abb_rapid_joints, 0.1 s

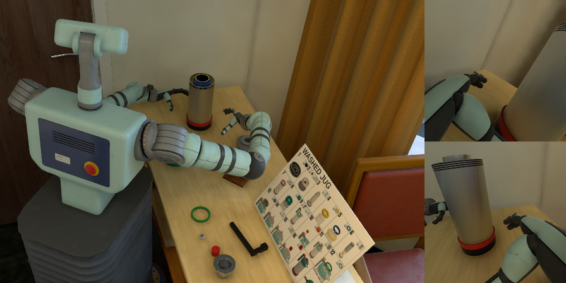R joints 39 56 -32 74 136 -58 7, 557 -256 95, -20 76 -62, 97 26 0, 81, tips 13 -31 89, 18 110 90, 4 111 91. L joints 52 4 -9 43 100 -48 9, 638 -47 75, -12 -94 -32, -99 12 1, 81, tips 13 32 89, 18 -110 89, 3 -111 91. Torso joints 228. Base. Camera -845 -642 1290, 72 21 -67, 35 -93 7
T_ROB_R: MoveAbsJ [38.6,56.5,-32.2,73.7,136.0,-58.4,7.1], vmax, fine, tool0;
T_ROB_R: g_MoveTo 80.6;
T_ROB_R: Set_thumb [13.3,-30.9,88.8];
T_ROB_R: Set_index [17.8,110.2,89.6];
T_ROB_R: Set_middle [3.5,110.5,91.1];
T_ROB_L: MoveAbsJ [52.1,3.7,-9.2,43.4,100.4,-48.2,8.9], vmax, fine, tool0;
T_ROB_L: g_MoveTo 80.6;
T_ROB_L: Set_thumb [12.6,31.6,88.9];
T_ROB_L: Set_index [17.8,-110.2,89.4];
T_ROB_L: Set_middle [3.4,-111.0,91.1];
Set_torso [227.5];
Set_base [0.0,0.0,0.0];

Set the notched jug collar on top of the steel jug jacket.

T_ROB_R: MoveAbsJ [40.1,60.1,-35.5,79.1,135.3,-60.7,6.4], vmax, fine, tool0;
T_ROB_R: Set_thumb [12.9,-31.3,89.5];
T_ROB_R: Set_index [17.8,110.3,89.5];
T_ROB_R: Set_middle [3.6,110.0,90.9];
T_ROB_L: MoveAbsJ [52.1,3.7,-9.2,43.4,100.4,-48.1,9.0], vmax, fine, tool0;
T_ROB_L: Set_thumb [12.7,31.7,88.8];
T_ROB_L: Set_index [17.8,-110.3,90.0];
T_ROB_L: Set_middle [3.5,-110.1,91.9];
Set_base [0.0,0.1,0.0];
